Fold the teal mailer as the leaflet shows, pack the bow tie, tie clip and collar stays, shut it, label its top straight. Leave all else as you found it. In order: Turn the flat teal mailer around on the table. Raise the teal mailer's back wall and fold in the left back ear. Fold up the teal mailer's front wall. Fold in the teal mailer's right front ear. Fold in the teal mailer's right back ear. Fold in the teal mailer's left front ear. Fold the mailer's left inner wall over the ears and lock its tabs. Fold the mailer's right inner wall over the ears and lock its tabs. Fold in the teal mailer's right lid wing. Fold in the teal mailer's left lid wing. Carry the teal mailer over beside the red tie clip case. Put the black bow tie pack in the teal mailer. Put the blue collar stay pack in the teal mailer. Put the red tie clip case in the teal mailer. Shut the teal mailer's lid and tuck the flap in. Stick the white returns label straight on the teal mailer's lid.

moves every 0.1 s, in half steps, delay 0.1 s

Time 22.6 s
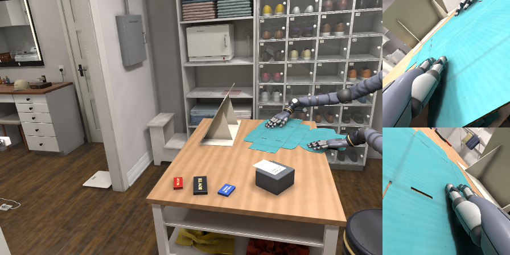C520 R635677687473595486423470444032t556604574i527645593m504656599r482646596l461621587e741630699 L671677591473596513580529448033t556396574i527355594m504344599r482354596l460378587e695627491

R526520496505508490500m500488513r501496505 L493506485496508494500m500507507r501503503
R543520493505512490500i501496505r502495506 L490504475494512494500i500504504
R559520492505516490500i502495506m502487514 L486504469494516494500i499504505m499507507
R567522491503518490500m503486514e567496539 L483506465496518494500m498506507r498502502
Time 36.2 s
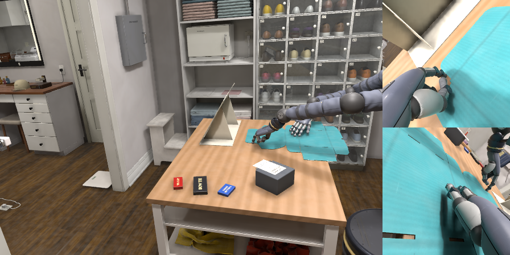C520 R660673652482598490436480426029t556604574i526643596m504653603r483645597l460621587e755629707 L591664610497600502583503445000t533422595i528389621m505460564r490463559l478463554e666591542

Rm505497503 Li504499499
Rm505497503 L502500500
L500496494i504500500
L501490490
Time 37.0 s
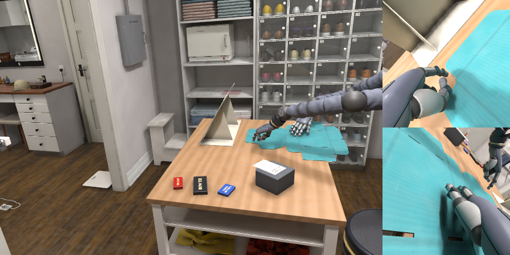C520 R660673652481598490436480426029t556604574i526643596m505652604r483645597l460621587e756629708 L592659608497600502582504443000t533422595i533389621m505460564r490463559l478463554e666587537

R500482498502500498500m504499499 L544488423502522500500e512480397
R502474496502502500500m504500498 L550494418502526500500e520488393
R513474491502506504500m499503496 L553496414502526502500i500501500e528496394
R528482480502514506500m496504495 L553496416502526502500e536504396
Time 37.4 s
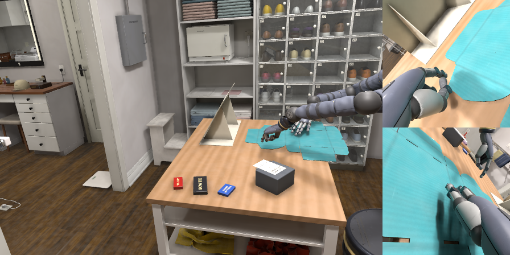C520 R661670652481598490435480426027t556604574i526643596m509649608r483645597l460622587e756628708 L600656592496600503573505432000t533422595i529390621m505460564r490463559l478463554e668583516

R549498460501524510500 L553498416502526500500e542508403
R564512445499532514500 L552498418502526500500e547514411
R569516437499536518500 L548496423502524500500e548514421
R567514437499536518500 L541498433502522500500e543510437
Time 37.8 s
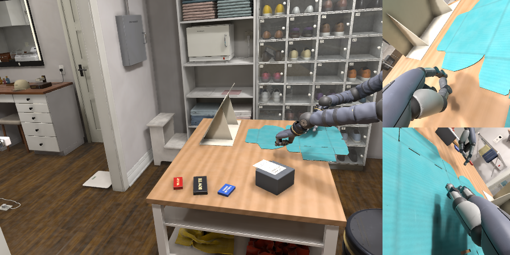C520 R670669644473596494426475438028t556604574i526643596m505649607r483645597l460622587e765632709 L611655574495600506558508419000t533422595i529391621m505460564r490463559l478463554e677584495

R560514444499532516500 L528500452502516500500
R549512458499528514500e568566429 L516500473500510500500
R532508472501520510500e553544442 L507500490
R519506483502512504500
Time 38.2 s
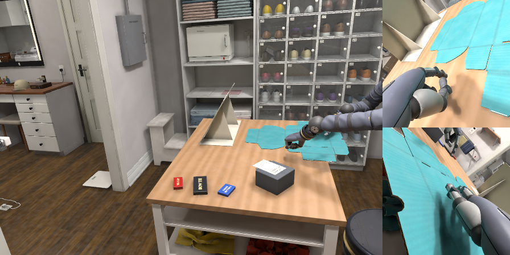C520 R683671632461592500416465458028t556604574i526643596m505649607r483645597l460622587e781649696 L618655563495600508548509413000t533422595i529391621m505460564r490463559l478463554e684586485

R509504493
hold
hold
hold
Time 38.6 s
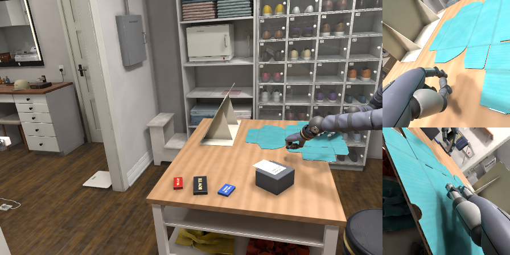C520 R685672630460591503415464462028t556604574i526643596m505649607r483645597l460622587e784652691 L618655563495600507548509412000t533422595i529391621m505460564r490463559l478463554e684586485

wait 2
L502500500
hold
R500500500500500502500
Rl500501498
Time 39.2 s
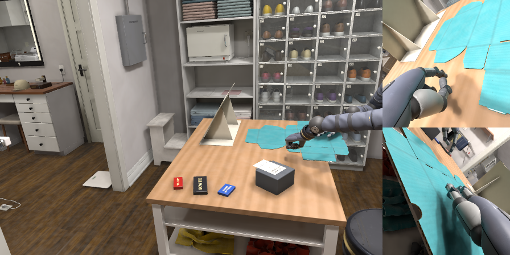C520 R685672630459591503415464462028t556604574i526643596m505649607r483645597l460622586e784652691 L618655563495600507548509413000t533422595i529391621m505460564r490463559l478463554e684586485

hold
hold
Lt502499500i500497499m500501502
Lt512496500i499487494m500502518r500502507l500500502
Lt519487493i498480489m499476554r499494538l500501517
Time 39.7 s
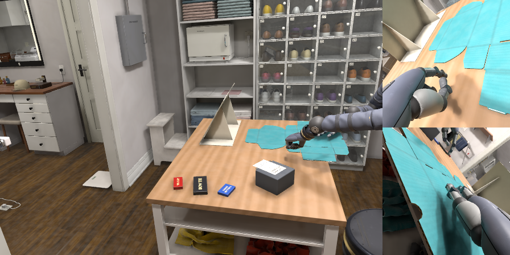C520 R685672630459591503415463462028t556604574i526643596m505649607r483645597l461621588e785652691 L618655563495600507548509413000t534422595i529389621m505460565r490463559l478463554e684586485

Lt520481486i498472479m499419556r495451561l492479546
Lt513479480m499386518r493402539l481432541
Lr493399502l481416514
Lt501492489i500495494l486437489
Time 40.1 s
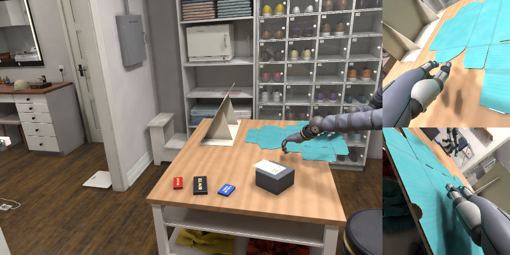C520 R685672630459591503415463462028t556604574i526643596m505650607r483645597l461621588e785652691 L618655563495600507548509413022t558401580i527360601m504370620r484397621l466425606e684586485

Lt498496495l498473483
Lt499499500m500497496r500493494l501491492
R500502500 L500504500
R500508500500500498500 L500510500
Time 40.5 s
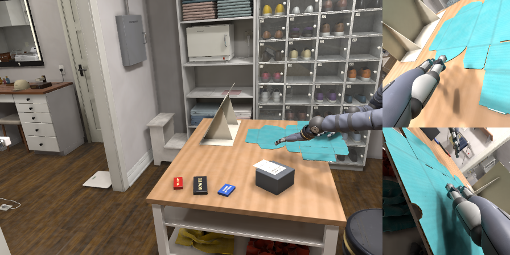C520 R685672630459591503415463462028t556604574i526643596m505650607r483645597l461621588e785652691 L618655563495600507548509413029t556396574i527357597m504348603r482355598l460378586e684586485

R500514500 L500514502502500500500t499500500r500500499
R500518500500500498500 L498518502t501500500r500501500
R502520500498500496500 L498522502t499500500
R502520500 L500522502
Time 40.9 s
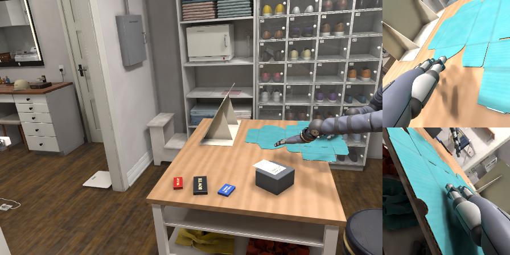C520 R685676630460592503415464462028t556604574i526643596m505650607r483645597l461621588e785652690 L618659564495600508548510413030t556396574i527357597m504347602r482356598l460377585e684587485

R500518502500500500500 L500522502502500500500t499500500r500499500
R498516502502500506500t499501500i500499501m500502497 L498520502
R496518502505500510500m500502497 L498522504
R494518504507502515500i501499502 L498522504502500502500r500500499
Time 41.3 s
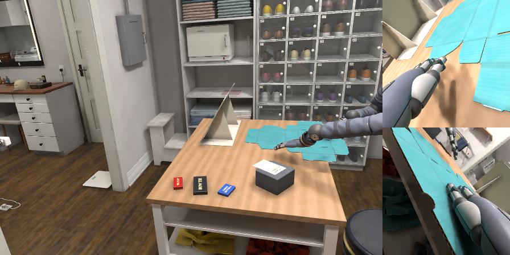C520 R685678630457590502416461462028t555605573i526643596m504652604r483645597l461621587e787653690 L618663564495599509548510413030t555396574i527357597m504347602r482354597l460377585e683590486

R492516503509502517500t501498503m501503496 L498522502r500499498
R492516503511502517500t501498503 L496522502
R490516503509500517500i501499501m500503495 L496520504r500499498
R490516505509500517500t502497503m500502495 L498518502502500500500r500498497
